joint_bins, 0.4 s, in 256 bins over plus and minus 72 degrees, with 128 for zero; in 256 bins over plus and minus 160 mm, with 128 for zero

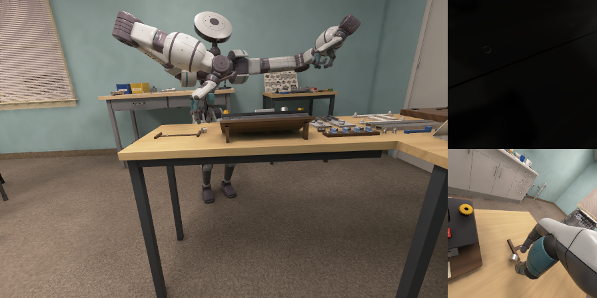R joints 151 38 -124 116 -104 97 -35, 701 -224 820, 2 -4 -100, 34 -94 5, 14, tips 21 34 153, 23 82 155, 8 54 93. L joints 128 86 -71 93 131 -114 -86, 521 570 1018, -1 0 -100, 33 94 0, 4, tips 25 -41 134, 26 -75 135, 9 -54 93. Torso joints 265. Base. Camera 1579 -406 969, -91 28 -31, 31 95 -5

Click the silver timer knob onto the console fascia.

128 129 127 130 125 126 124 30 128 128 128 128 128 128 128 128 128 128 128 128 128 128 128 128 8 128 128 128 128 128 128 128 128 128 128 128 128 128
